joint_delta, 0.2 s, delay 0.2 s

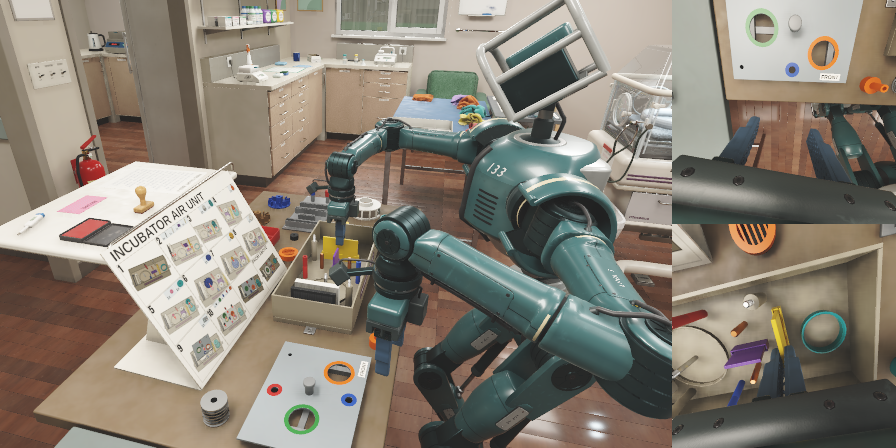R joints 89 32 -91 102 89 -89 79, 443 -100 77, 0 0 -100, -15 -99 0, 4. L joints 100 89 -86 123 -83 101 -166, 327 392 156, 0 0 -100, -34 -94 0, 60. Torso joints 373. Base. Camera 374 902 630, 7 -89 -45, -100 -9 2

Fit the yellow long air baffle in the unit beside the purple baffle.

R484501494495489513495496 L500499500499500500500500 B500500500
